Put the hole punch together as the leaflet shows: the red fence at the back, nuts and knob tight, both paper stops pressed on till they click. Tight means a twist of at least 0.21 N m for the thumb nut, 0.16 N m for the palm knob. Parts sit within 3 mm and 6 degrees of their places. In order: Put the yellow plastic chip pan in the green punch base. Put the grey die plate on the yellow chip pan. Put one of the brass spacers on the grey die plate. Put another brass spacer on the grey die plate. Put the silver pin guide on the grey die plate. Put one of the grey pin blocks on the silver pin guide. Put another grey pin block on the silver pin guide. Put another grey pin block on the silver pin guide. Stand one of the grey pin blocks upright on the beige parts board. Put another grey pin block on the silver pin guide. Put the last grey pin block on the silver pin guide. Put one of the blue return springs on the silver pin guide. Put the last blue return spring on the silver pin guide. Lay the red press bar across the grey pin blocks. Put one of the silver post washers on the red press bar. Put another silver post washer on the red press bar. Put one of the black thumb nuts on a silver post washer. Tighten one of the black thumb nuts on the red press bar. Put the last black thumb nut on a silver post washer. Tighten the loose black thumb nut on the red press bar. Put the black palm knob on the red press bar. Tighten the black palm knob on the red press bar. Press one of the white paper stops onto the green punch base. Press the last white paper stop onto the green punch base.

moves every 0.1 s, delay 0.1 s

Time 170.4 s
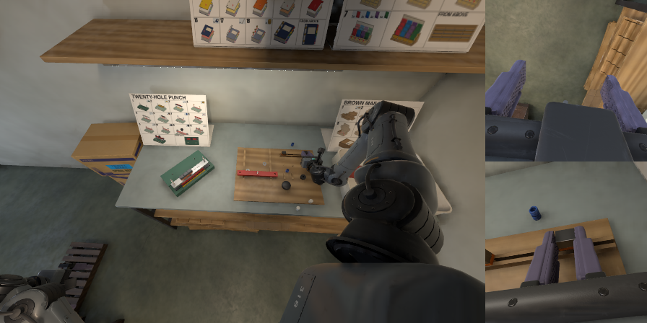C557 R592694388506547588600500494022e605587340 L366670239500600500501500600094e440637193

R501505500
R501505500
R500503500
hold
hold
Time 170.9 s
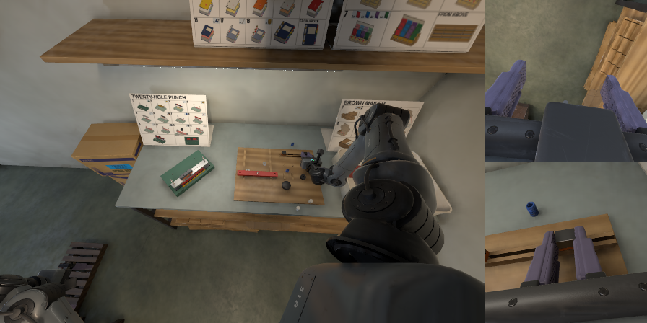C557 R592696388506547588600500494022e604588340 L366670239500600500501500600094e440637193

R500500500500500500515
R500500500500500500511
hold
hold
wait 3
R500498500497499500500
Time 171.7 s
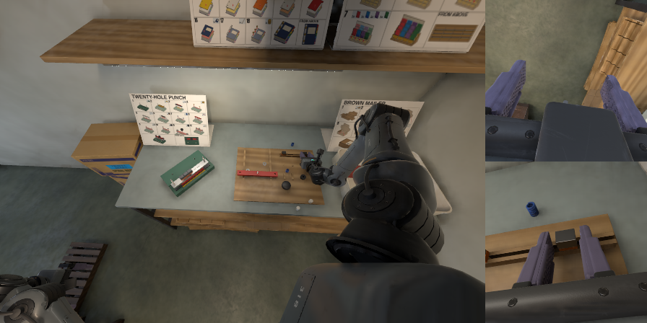C557 R592696388506547588600500494033e604588340 L366670239500600500501500600094e440637193

R500495499492499500500
R500492499486500501500
R499490498482500501500
R500488496480500501500
R500488495479500502500e520461482
